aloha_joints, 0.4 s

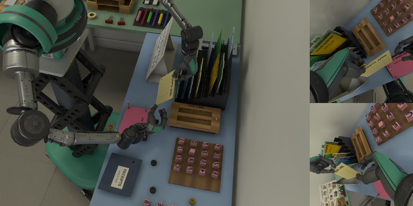R joints 49 62 -83 92 -22 28 -158, 452 -127 140, -9 100 -2, 71 5 -70, 20, tips 15 29 125, 24 65 126, 7 64 125, -10 40 66, -21 39 60. L joints 79 16 -83 68 79 -90 56, 490 18 198, -63 -6 -77, -77 -7 63, 0, tips 15 -39 124, 24 -54 125, 7 -53 125, -10 -42 56, -22 -42 51. Torso joints 348. Base. Camera 630 -882 1184, -15 59 -79, 97 25 0
[1.380, 0.280, -1.446, 1.182, 1.380, -1.567, 0.981, 0.00, 0.015, -0.039, 0.124, 0.024, -0.054, 0.125, 0.007, -0.053, 0.125, -0.010, -0.042, 0.056, -0.022, -0.042, 0.051, 0.855, 1.082, -1.456, 1.607, -0.388, 0.487, -2.761, 0.21, 0.015, 0.029, 0.125, 0.024, 0.065, 0.126, 0.007, 0.064, 0.125, -0.010, 0.040, 0.066, -0.021, 0.039, 0.060, 0.348, 0.000, 0.000, 0.000]

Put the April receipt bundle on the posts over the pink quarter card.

[1.375, 0.278, -1.448, 1.184, 1.375, -1.563, 0.986, 0.00, 0.015, -0.052, 0.120, 0.023, -0.048, 0.122, 0.006, -0.047, 0.122, -0.010, -0.043, 0.055, -0.021, -0.041, 0.052, 0.742, 1.036, -1.302, 1.570, -0.408, 0.511, -2.832, 0.21, 0.015, 0.029, 0.125, 0.024, 0.065, 0.126, 0.007, 0.063, 0.126, -0.010, 0.040, 0.066, -0.021, 0.039, 0.060, 0.347, 0.000, 0.000, 0.000]
